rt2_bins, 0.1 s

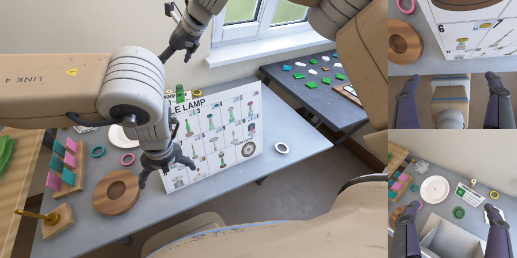R 563 -131 317, 46 32 -83, 44 -89 -10, 126, tips 0 -74 146, 0 74 147. L 283 -23 151, 0 0 -100, 0 -100 0, 126, tips 0 75 146, 0 -74 147. Base. Head -21 51. Camera 102 -29 570, 58 -23 -78, -37 -93 0

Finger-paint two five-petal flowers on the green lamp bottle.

0 127 124 119 121 129 130 19 128 136 128 128 120 128 128 128 128 128 128 128 19 128 120 128 128 135 128 128 128 128 128 128
